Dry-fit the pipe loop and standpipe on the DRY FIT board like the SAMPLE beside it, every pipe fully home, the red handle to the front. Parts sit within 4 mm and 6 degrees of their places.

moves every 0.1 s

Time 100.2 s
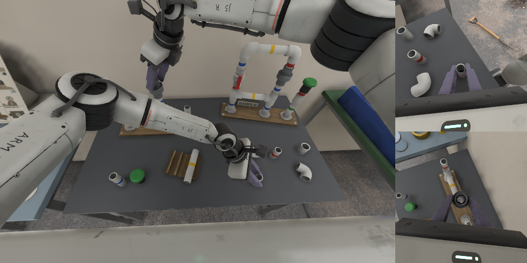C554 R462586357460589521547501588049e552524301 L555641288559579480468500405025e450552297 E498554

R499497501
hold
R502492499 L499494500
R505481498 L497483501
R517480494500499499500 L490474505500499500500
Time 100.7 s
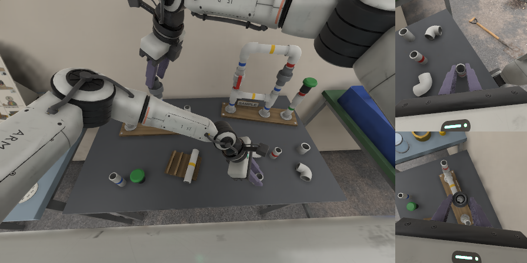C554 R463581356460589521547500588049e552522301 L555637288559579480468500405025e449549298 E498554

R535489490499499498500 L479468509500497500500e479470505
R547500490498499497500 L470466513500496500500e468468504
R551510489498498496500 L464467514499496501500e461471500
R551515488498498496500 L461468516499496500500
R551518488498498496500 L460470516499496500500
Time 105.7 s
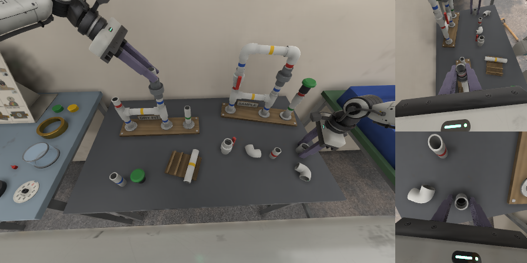C554 R611647322493600502533500595049e629542257 L465579357563577503503501400025e394528286 E498554

L500504500
L500503500
hold
L500503499
hold
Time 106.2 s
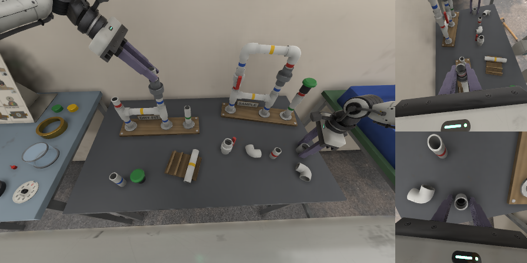C554 R611646322493600502533500595049e630542256 L465578357563578502503500400025e395528286 E498554

R500500500500500500460 L500503500500500501516
R500500500500500500460
R500500500500500500460
hold
R500501501500500500460
hold
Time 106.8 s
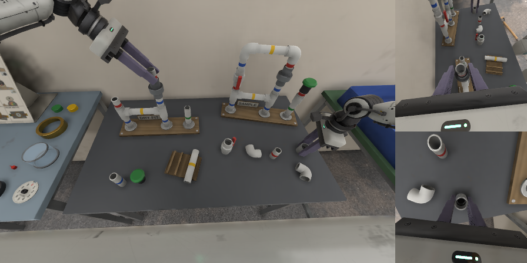C554 R611646322493600502533500594033e630542256 L465579356562578502503500400041e395528285 E498554

hold
L500499500
L500498500
hold
R500499500 L499498500
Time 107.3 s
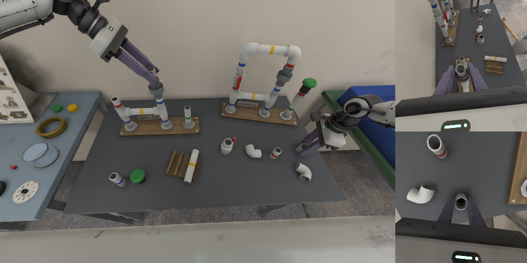C554 R611646322493600502533500595033e630542256 L465579356562579502503500400041e395527285 E498554

R498491500 L497491500
R494481502 L493482500
R482477505500502500500 L486476500
R469478510500504500500e496492512 L479475502
R459481513500505500500e491491520 L470485504e499493498
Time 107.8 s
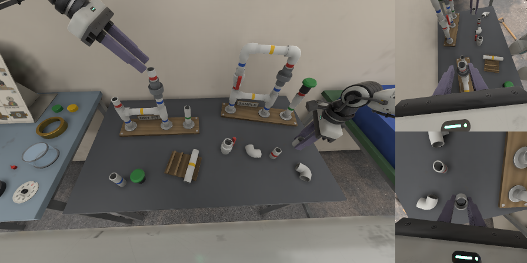C554 R601636325494600503537500593033e629539257 L457568357562579502503501400041e394524284 E498554

R454484514500505500500 L464497506e498498497
R453486514500505500500 L466503506
R452487515500505500500 L474505504
R452488515499505501500 L486504502
R452489515500505501500
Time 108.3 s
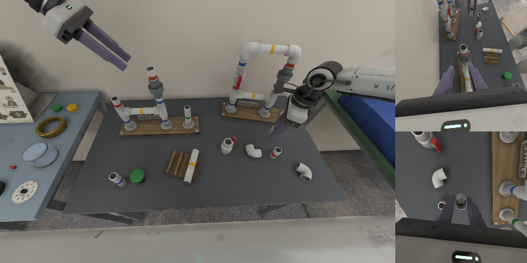C554 R574628333494600503546500589033e620536272 L444569359562578502503500400041e393524284 E498554

R453489514500505500500
R452488514500505500500e472492528
R452488515500505501500e470493527
R453488515500505501500e468493525
R453489514500505500500e465494524
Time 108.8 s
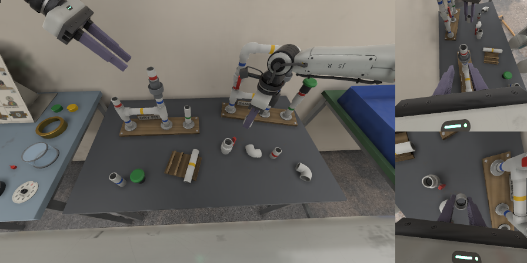C554 R548622342494600503554501584033e604532288 L444569359562579502503500400041e393524284 E498554

R452488515501505500500e464497522
R452487515501505501500
R452488514500505501500
R452488514500505500500
R452489515500505500500
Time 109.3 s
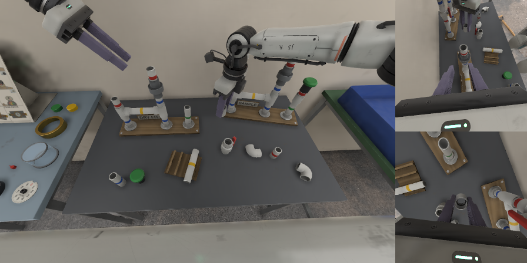C554 R521615350494600503562501578033e582531299 L444568359562579502503500400041e393524284 E498554

R453488515501505500500
R456489514501505500500
R461490512501504501500
R469492509500504501500
R483496506
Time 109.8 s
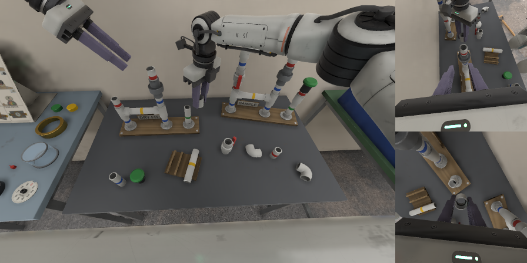C554 R500610356494600503569502573033e559532302 L444568359562579502503500400041e394524284 E498554

R495499502
hold
hold
R487501500501500499500
R474503501
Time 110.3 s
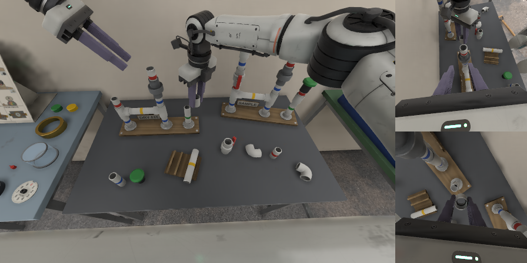C554 R496610357495600504569501573033e555532302 L444568359562579502503500400041e393524284 E498554

R473505501 L499500500
R480505501
R489505501
R496506500
R500507500
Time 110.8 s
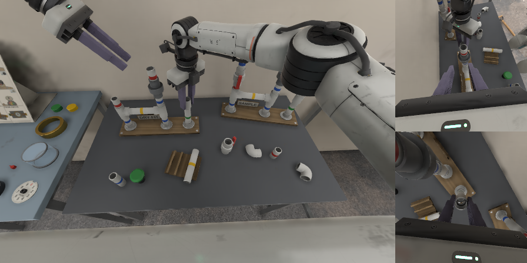C554 R489613357495600505569500573033e545535302 L444568359562579502503500400041e393524284 E498554

R501508500
R501510500
R500511501
R500513501
R500514500
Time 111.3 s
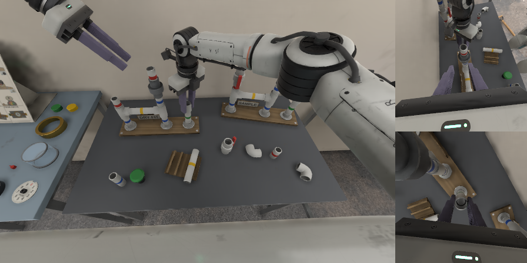C554 R489618358495600505569500573033e544539302 L444568359562579502503500400041e393524284 E498554

R500512500
R500515500
hold
R501513499
R501506499
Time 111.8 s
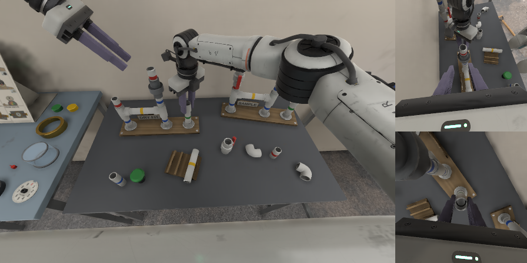C554 R489619358494600505569500573033e544540302 L444568360562579502503501400041e393524284 E498554

R501501499
R501499500
hold
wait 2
R500500500500500500516 L500500500500500500508
hold
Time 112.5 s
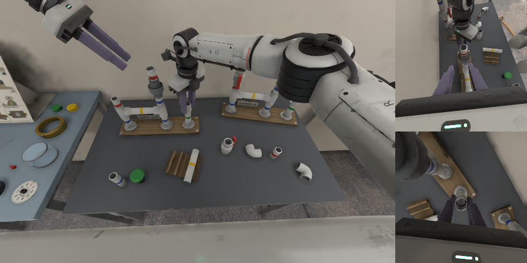C554 R489619357495600505569500573033e544539301 L444568359562579502503500400041e393524284 E498554

hold
hold
hold
hold
hold
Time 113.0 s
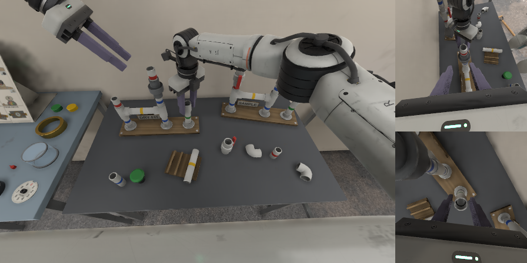C554 R489619357495600505569500573049e544539301 L444568359562579502503500400049e393524284 E498554

hold
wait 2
R500498500 L501501499
R500488500 L504505491500497502500
R502477499 L509510481499494504500
R512472494501499500500 L515514470499492505500
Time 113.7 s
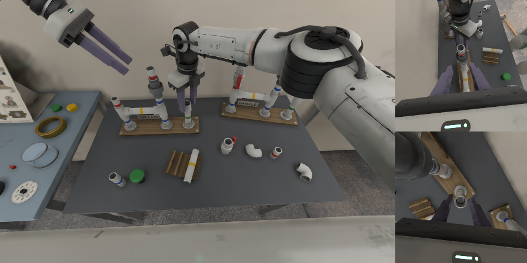C554 R489614357495600505569500573049e546536302 L446571355559580505508500400049e388523279 E498554

R525476489501498501500 L522517465499490506500
R537487484501498502500e556479500 L527520464499489507500
R544499480501498502500 L532522465498489508500
R546506479501498502500 L535523469497489507500
R546508478501498502500 L538523473497489507500e512484507
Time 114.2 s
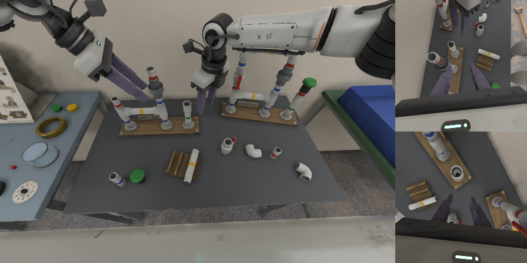C554 R509609348492599508566499575049e575527300 L461582337546588514528500404049e381519271 E498554

R547508478501498502500 L540523478497488507500e523480516
R547509479501497502500 L542523483497488507500e532480523
R546509479501497502500 L544523487496488507500
R545509479501497502500 L545523491496488507500
R546509479501498502500 L545522494496488506500
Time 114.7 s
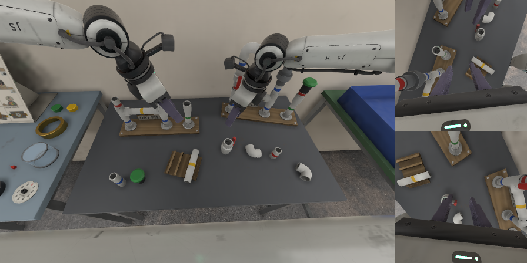C554 R532613337487599511563499578049e604528287 L482594328531594517547500412049e401509283 E498554

R546509479501498502500 L545521495496488506500
R546509479501498501500e537505464 L546521495495488506500e562498521
R546510479501497501500e534505461 L546522495495488505500
R546510480501497502500 L545522495495488505500
R545510479501498502500 L545522495495488505500
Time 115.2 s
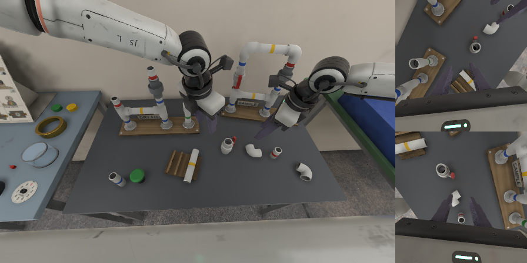C554 R560618324482597514559499581049e625532265 L510607325514598513568500426049e435510294 E498554

R545512480501498502500 L545524494495489505500
R542516481500498502500 L541526495495489505500
R531520486500498501500 L531527497497491503500
R519520492 L519525498498494502500e523527500
R509513496500500500500 L508515500e509521502
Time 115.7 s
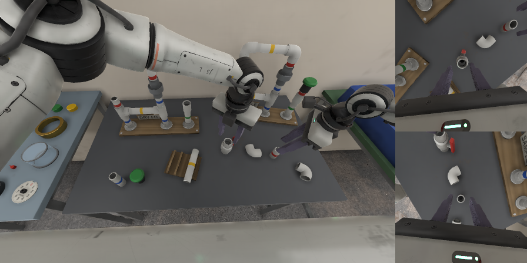C554 R579627315479597514556500583049e633538247 L528621322504600506580500440049e460525295 E498554

Le501507501
hold
hold
hold
hold
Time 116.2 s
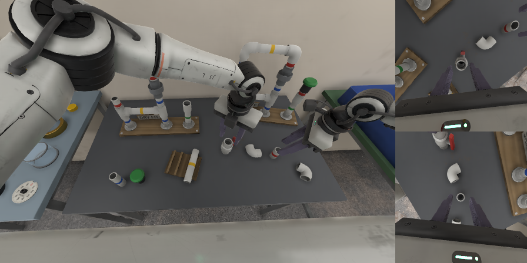C554 R580628315479597514556500583049e633538246 L529622322504600506580500440049e461527295 E498554

L500513500500501500500
L500526499500502500500e500520502
L500527500500502500500e500526503
L500520501
L500511500500501500500
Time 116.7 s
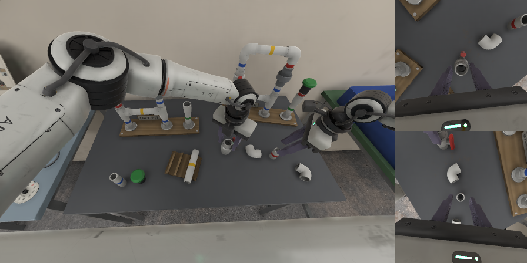C554 R580629315479597514556500583049e633538247 L529634322504600506579500439049e461537296 E498554

hold
hold
L500500500
L500500500500500500460
L500500500500500500460
L500500500500500500460
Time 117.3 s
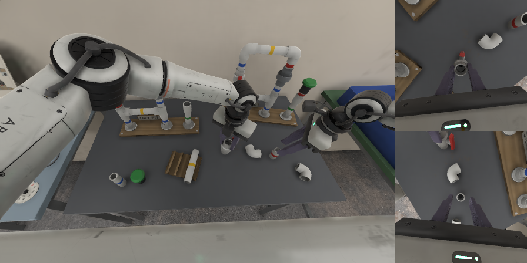C554 R580629315479597514556500583049e633538247 L529634322504600506578500438033e461537296 E498554

L500500500500500500464
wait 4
L500499500
L498491500500501500500
L496481501500503500500
L488477501500509500500
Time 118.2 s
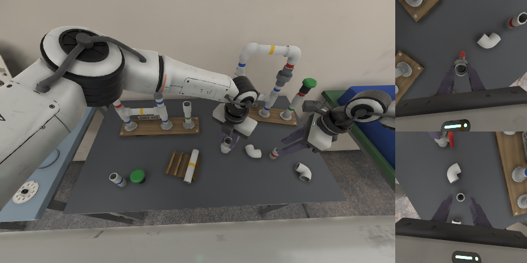C554 R580629315479597514556500583049e633538247 L528630322504600506577500436033e460534296 E498554

L479478502500515500500
L474480503500518500500
L472483503499519500500
L471484502499519500500
L470485502500518500500
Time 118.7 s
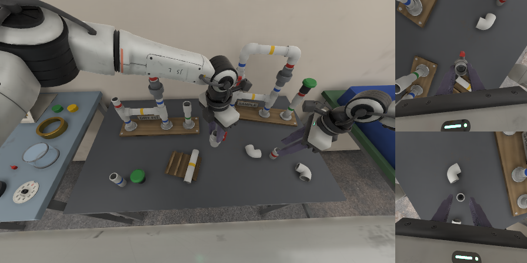C554 R580629315478597514556500583049e633538247 L515620324507600504552500414033e443527298 E498554

L470486502500518500500
L470486503499519501500
L470486503499519501500
L470486502500519500500
L470486502500519500500
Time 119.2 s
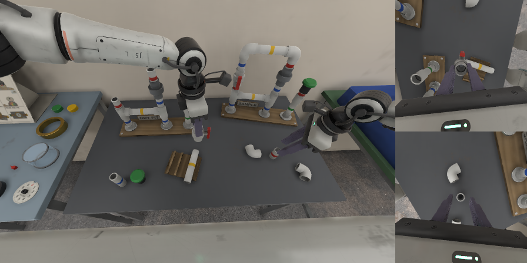C554 R580629315478597514556500583049e633538247 L498612325508600502518500402033e426523297 E498554

L469487503500519500500
L470487503500518500500
L470487503499518501500
L470486505500519501500
L470486507500519500500
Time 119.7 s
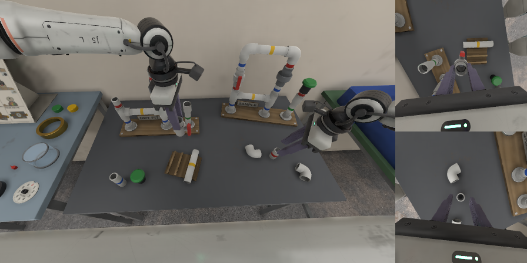C554 R580629315479597514556500583049e633538247 L481604327507600499482500402033e411522293 E498554

L470487508500519500500
L470487509500519500500
L471487510500519501500e487497492
L472487512500519501500e490497493
L472487513500519501500e492498495
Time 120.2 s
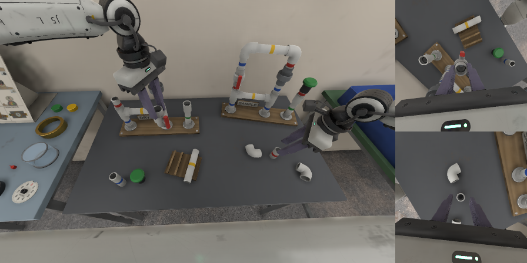C554 R580629315479597514556500583049e633538246 L465596333506600497448500415033e402520288 E498554

L472487514500519500500e493499496
L473489516500519500500
L474489517500519500500
L474488518500519500500
L475488519500519501500
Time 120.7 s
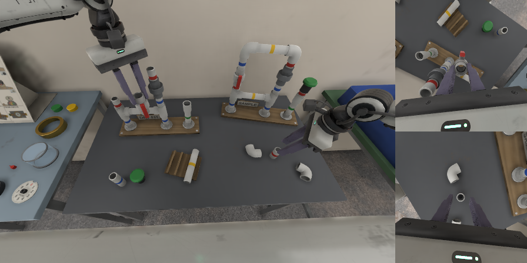C554 R580628315479597514556500583049e633538246 L450589342505600494421501439033e400521287 E498554

L476489521500519501500
L477490522501519500500
L478490521501518500500
L481491519500516501500
L489495511500510501500
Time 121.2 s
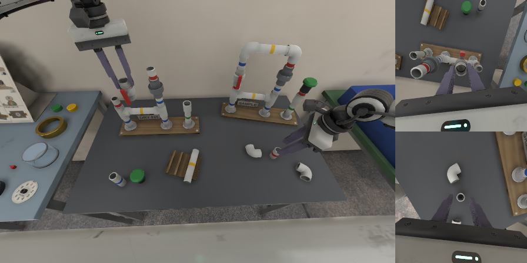C554 R580628315479597514556500583049e633538246 L438584353503600492405500469033e405521290 E498554

L497499504
hold
L500499500
R500502500500500500493 L498499500
R498510501 L487500501
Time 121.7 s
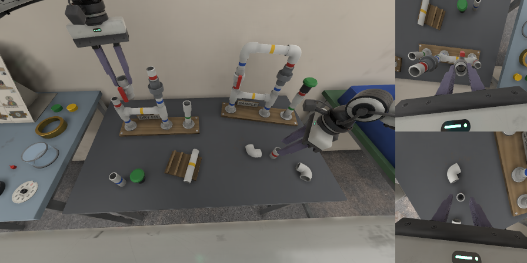C554 R580629315479597514556500583049e633538246 L436583354502600493404500472033e406521290 E498554

R497518501 L475501502
R497522501 L469503502
R497522502 L469503501500499500500
R498518501 L477503501
R498513501 L485502501
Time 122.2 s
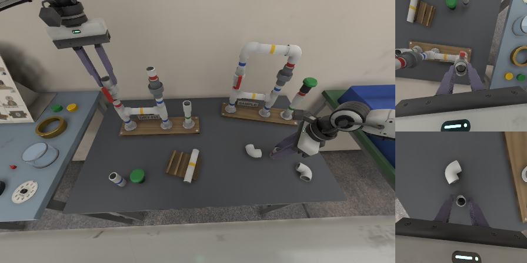C554 R578640316479597514556500583042e631540252 L422585355503600493404500471033e401523288 E498554

R500507501 L493503501
L497505500
L500507500
L500508500
L500510499
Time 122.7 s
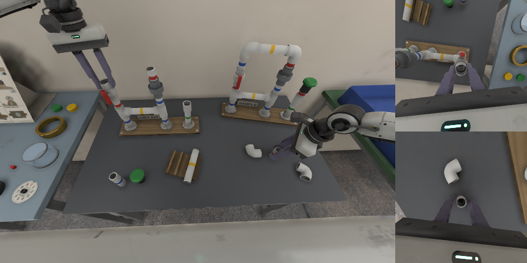C554 R578641316479597514556500583042e631540253 L420588356502600493404500471033e400524288 E498554

L500511499
L500512500
L500512500
L501511500
L500514500
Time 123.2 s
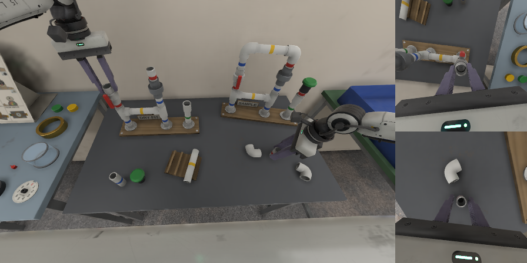C554 R578641316479597515556500583042e631541253 L420592356502600494404500471033e399526288 E498554

R499501501 L500514500
hold
L500509500e500499500
L500504500
L500503500
